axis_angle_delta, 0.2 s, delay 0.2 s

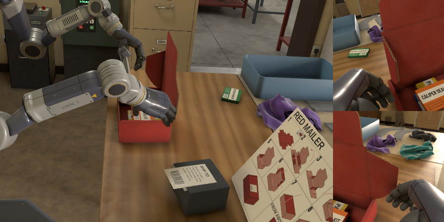R 574 -180 142, -1 56 -83, 100 1 0, 70, tips 15 4 125, 21 90 125, 4 89 126, -12 90 121, -27 91 109. L 532 139 147, 0 -45 -89, -100 1 -1, 21, tips 15 -30 124, 21 -65 125, 4 -65 125, -12 -65 121, -28 -69 109. Base. Camera 447 -1111 675, 16 86 -49, 99 -13 9

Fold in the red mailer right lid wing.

right position: 8.1 -2.6 -0.8; rotation: 0.99 0.00 -0.17 5.9; thumb: 0.0 0.0 0.0; index: 0.0 0.1 0.0; middle: 0.0 0.0 0.0; ring: 0.0 0.0 0.0; little: 0.0 0.2 0.0
left position: -1.3 -7.8 -2.1; rotation: 0.95 0.01 -0.32 18.1; gripper: 2.3; thumb: 0.0 0.1 0.0; index: 0.0 0.0 0.0; middle: 0.0 0.0 0.0; ring: 0.0 0.0 0.0; little: 0.0 0.0 0.0
base: 0.0 0.0 0.0
